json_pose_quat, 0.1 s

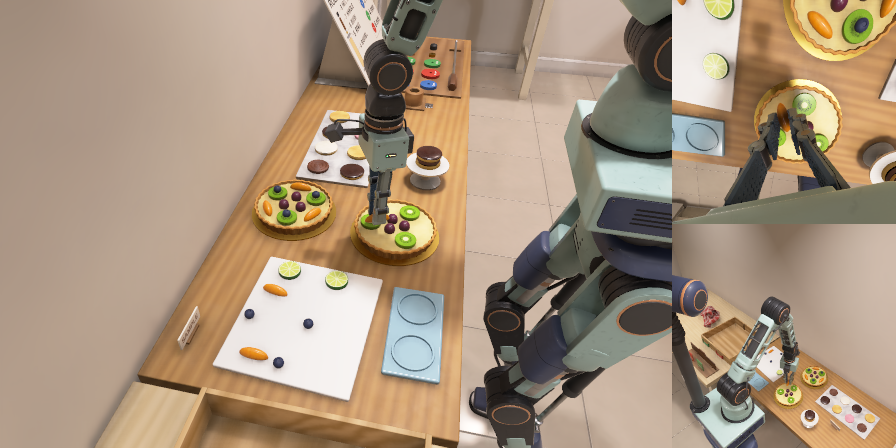R 417 50 85, -1 0 -100, 43 -90 0, 16. Base. Camera 336 775 678, 16 -74 -65, -97 -22 1
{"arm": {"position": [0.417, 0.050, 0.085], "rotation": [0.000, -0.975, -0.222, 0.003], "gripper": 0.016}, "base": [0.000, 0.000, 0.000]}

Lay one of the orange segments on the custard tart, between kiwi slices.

{"arm": {"position": [0.415, 0.004, 0.082], "rotation": [0.000, -0.970, -0.243, 0.003], "gripper": 0.013}}
